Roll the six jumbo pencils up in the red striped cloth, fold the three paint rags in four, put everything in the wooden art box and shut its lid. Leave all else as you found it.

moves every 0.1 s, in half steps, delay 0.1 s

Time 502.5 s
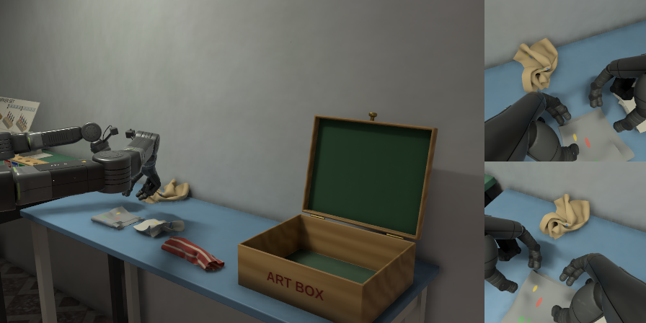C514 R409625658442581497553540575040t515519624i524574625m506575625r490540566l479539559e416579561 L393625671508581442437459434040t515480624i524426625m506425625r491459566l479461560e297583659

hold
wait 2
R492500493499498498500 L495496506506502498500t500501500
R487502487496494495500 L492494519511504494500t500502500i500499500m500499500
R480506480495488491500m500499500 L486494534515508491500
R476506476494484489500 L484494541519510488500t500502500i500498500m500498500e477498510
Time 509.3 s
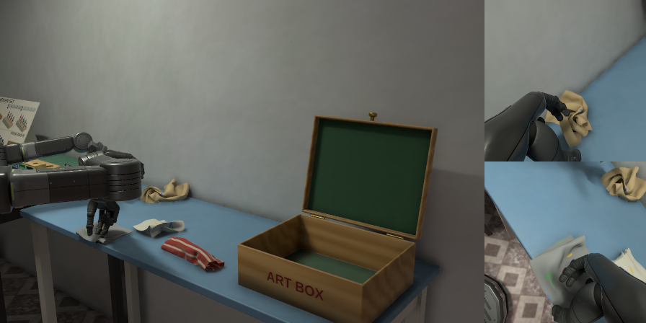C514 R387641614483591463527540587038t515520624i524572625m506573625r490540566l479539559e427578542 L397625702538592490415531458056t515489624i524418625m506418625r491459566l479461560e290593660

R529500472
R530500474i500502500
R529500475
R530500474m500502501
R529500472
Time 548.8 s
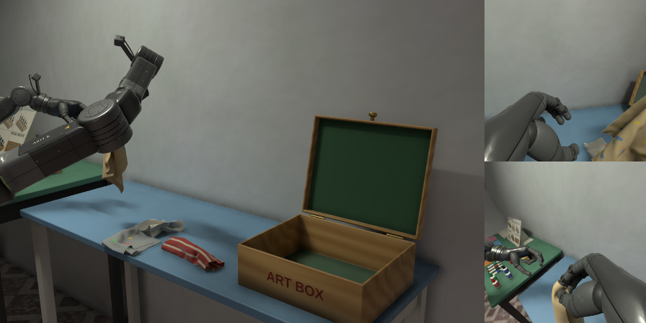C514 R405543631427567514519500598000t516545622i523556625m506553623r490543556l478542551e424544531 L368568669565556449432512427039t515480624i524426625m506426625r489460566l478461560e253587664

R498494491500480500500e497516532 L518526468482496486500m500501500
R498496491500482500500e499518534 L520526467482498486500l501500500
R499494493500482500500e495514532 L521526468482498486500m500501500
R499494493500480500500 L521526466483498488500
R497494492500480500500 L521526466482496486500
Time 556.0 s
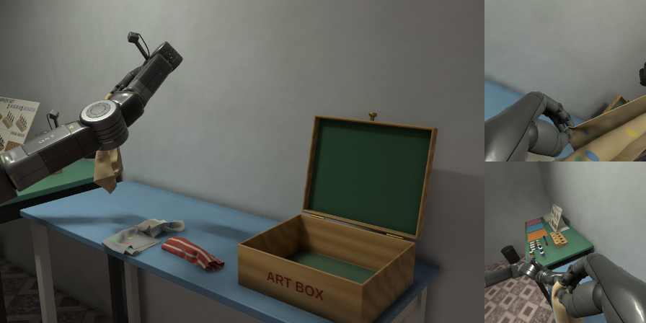C514 R405541627427567484479500598000t516545622i523556625m506553623r490543556l478542551e418547549 L395583641579514440439500421000t515456622i524445624m506446624r490459557l479459552e273613657

Lr499499499
Ll500499499
Lr499499499
Lr500499499
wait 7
R498502501500504497500 L494496505504500502500
R499506506502508496500 L490496513506500505500
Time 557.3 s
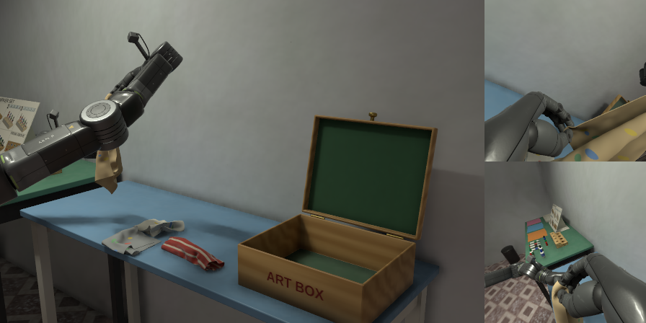C514 R405541627427567484479500598000t516545622i523556625m506553623r490543556l478542551e418547549 L395583641579514440439500421000t515456622i524445624m506446624r490457556l478458551e273613657

R502512509502514493500 L486494521510502510500
R503516513503516490500 L484494528513502513500
R504518515504518489500 L482494532517502515500
R502518516504520489500 L480494533517502515500
R502520516503520490500 L482494532517502515500
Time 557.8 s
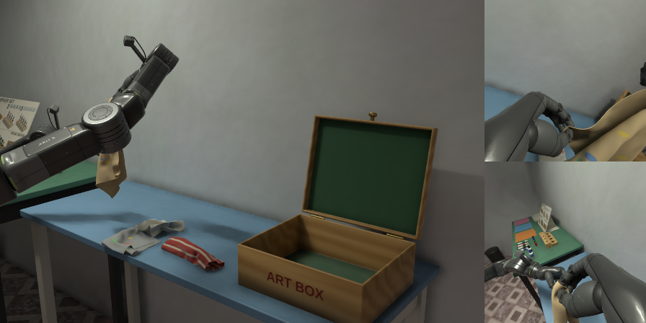C514 R406545631431572495491499600000t516545622i523556625m506553623r490543556l478542551e421548543 L392582648576528441438502421000t515456622i524445624m506446624r490457556l478458550e269604661

R502518516503520490500 L483494531517502515500
R502518516504520489500 L481494530517502515500
R502518516503520488500 L482494532517502515500
R503518513503520490500 L482494529517502515500e492464509
R502518516503520490500 L483494531517502515500
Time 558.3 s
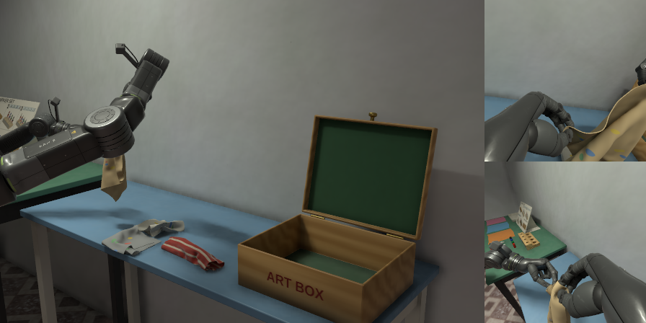C514 R407551636438578508508497600000t516545622i523556625m506553623r490543556l478542551e423549538 L387582656570546445436505423000t515456622i524445624m506446624r490457556l478458550e266595664

R502520516503520490500 L483494531517502515500
R501520517503520488500 L485494529517502515500
R502520516503518488500e500490490 L485492529517502515500
R502518516503518488500e498490491 L485490529517500515500
R502520516501516489500e497490500 L487490528518500514500
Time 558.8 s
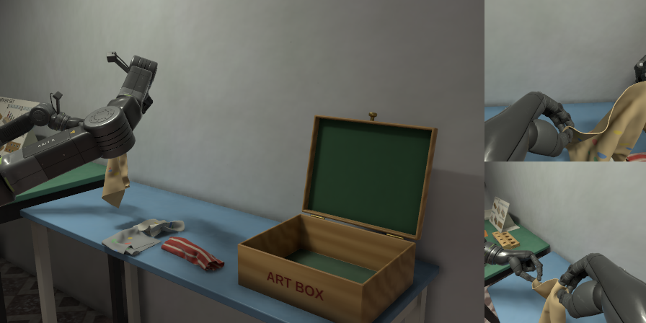C514 R408556641448583519524493597000t516545622i523556625m506553623r490543556l478542551e424547534 L383582664562562451434507425000t515456622i524445624m506446624r490457556l478458550e266588665

R502522519500516487500e494488502 L487490528518498514500
R500520520500516487500 L488486527521498514500
R501522517499516486500 L488490527521498514500
R501522517499516486500 L490486526521498514500
R501522517500516487500 L491488525521498514500
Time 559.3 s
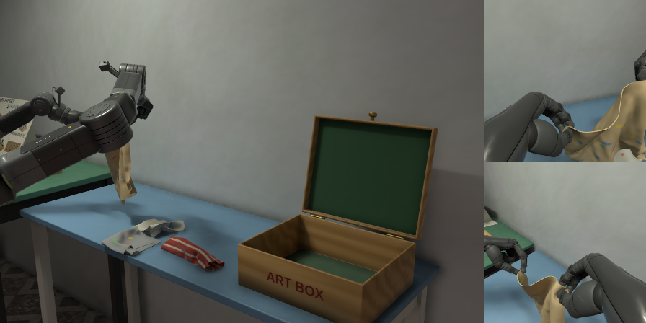C514 R410562646459588525535490593000t516545622i523556625m506553623r490543556l478542551e423544535 L380580671555575462434511426000t515456622i524445624m506446624r490457556l478458550e267583666

R500522520500516487500 L491486525521498514500
R502522519500514487500 L491486525520498512500
R502522519499514486500m500495498 L491486525520498512500
R502524519499516486500 L491488525521498514500
R500522520499516486500 L492488526521496514500
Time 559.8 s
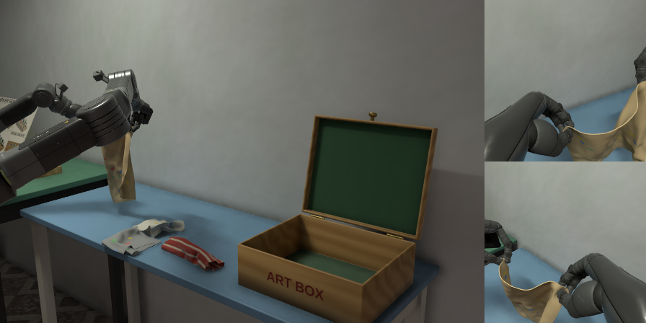C514 R411569651474592529547485587000t517545622i523556625m506553623r490543556l478542551e420540538 L378578679545587479434516427000t515456622i524445624m506447623r490457556l478458550e270576666

R502522519500516487500 L491488525521496514500
R501520517500514487500 L492488522518498514500
R501520514501512489500 L492488519516498511500
R500512510501508492500 L495490514513500507500
R501508507501506494500 L496494511509500505500
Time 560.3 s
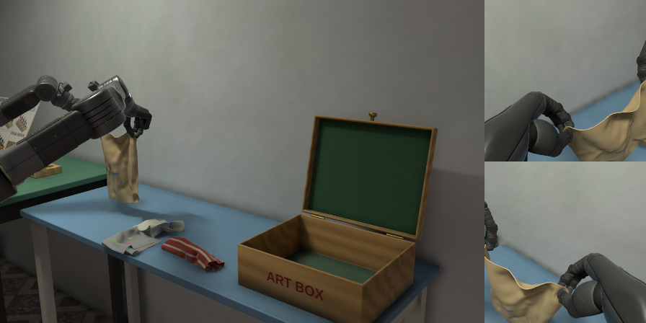C514 R412575656488594532555480581000t517545622i523556625m506552623r490543556l478542551e417538542 L375576686535593494433520428000t516456622i524445624m506447623r490457556l478458550e272572666

R500502503499504496500 L498496504505500504500
hold
hold
hold
hold
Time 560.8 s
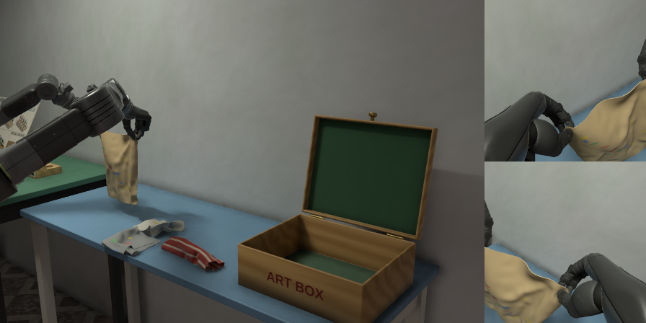C514 R412576657491594531556479580000t517545622i523556625m506552623r490543556l478542551e416537543 L375576688533594497433521429000t516456622i524445624m506447623r490457556l478458550e272571665

hold
hold
R500498497
hold
hold
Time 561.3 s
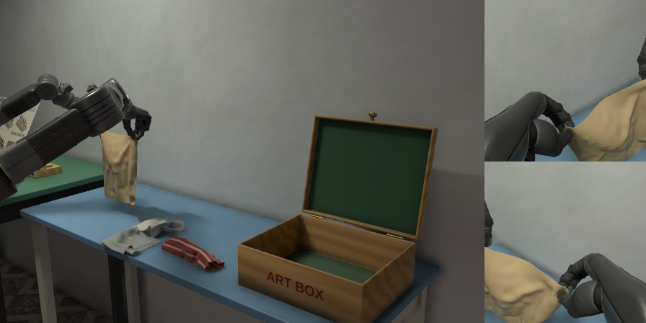C514 R412576657491594531556479580000t517545622i523556625m506552623r490543556l478542551e416537543 L375576687533594497433521429000t516456622i524445624m506447623r490457556l478458550e272571665

hold
hold
hold
hold
hold
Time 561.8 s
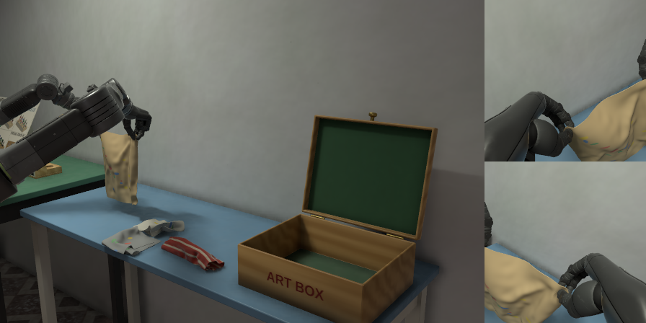C514 R412576657491594531556479580000t517545622i523556625m506552623r490543556l478542551e416538543 L375576687533594497433521429000t516456622i524445624m506447623r490457556l478458550e272571665

hold
hold
hold
hold
hold
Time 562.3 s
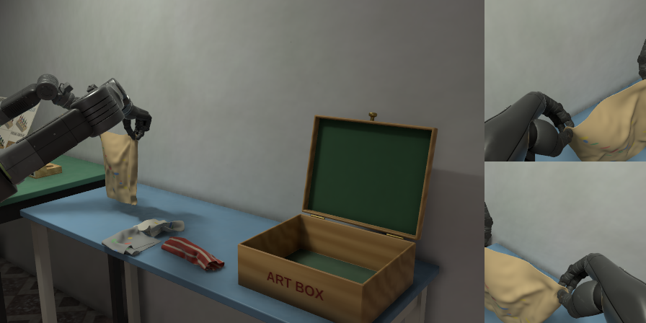C514 R412576657491594531556479580000t517545622i523556625m506552623r490543556l478542551e416538543 L375576687533594497433521429000t516456622i524445624m506447623r490457556l478458550e272571665

hold
hold
hold
hold
hold
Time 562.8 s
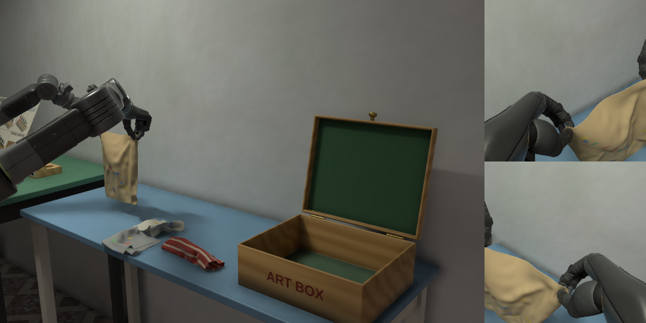C514 R412576657491594531556479580000t517545622i523556625m506552623r490543556l478542551e416537543 L375576687533594497433521429000t516456622i524445624m506447623r490457556l478458550e272571665

hold
hold
hold
hold
R504500502e496498505 L502500503
R508504507 L506502511
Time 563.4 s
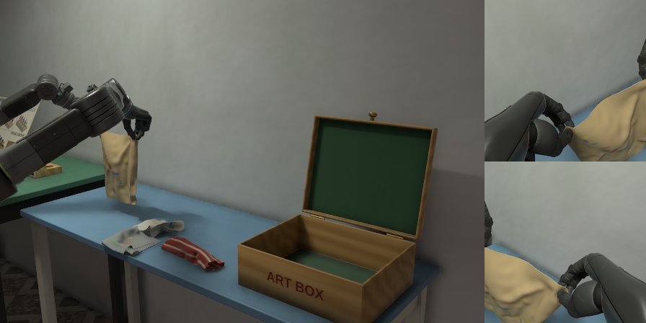C514 R413576657491594531556479580000t517545622i523556625m506552623r490543556l478542551e416537544 L375576688533594497433521429000t516456622i524445624m506447623r490457556l478458550e272571665

R514506515500500497500 L512508519503498500500
R518512519501502494500 L514510525506498501500
R521512524501502494500 L517510525507498502500
R523512523499502496500 L515510526e516494498
R522510521499500496500 L515510526506498501500e516496498
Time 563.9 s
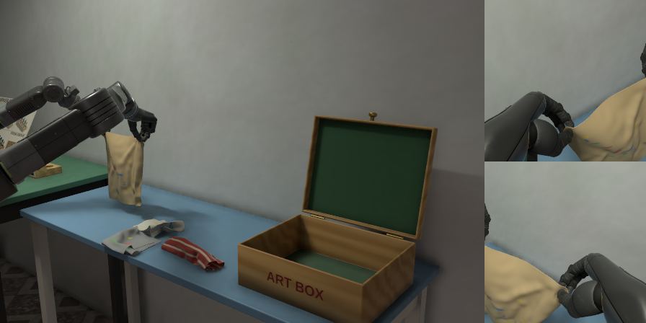C514 R418579663494595531556477579000t517545622i523556625m506552623r490543556l478542551e415540548 L379579694532595500433522429000t516456622i524445624m506447623r490457556l478458550e276571665

R522512521501502494500 L515510526506500501500
R520514522 L518512524506500501500
R520514522502502496500 L518516524
R519516521 L517516522503498500500
R518516519500500497500 L516516521503498500500
